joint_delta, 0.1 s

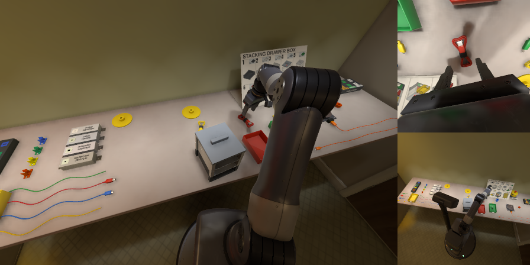R joints 7 45 62 6 67 -47, 630 -44 77, 11 8 -99, -62 79 0, 57. Torso joints 392. Base. Camera 18 161 613, 64 6 -77, 9 -100 0

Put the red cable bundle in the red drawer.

R501511522500466512497 B500500500
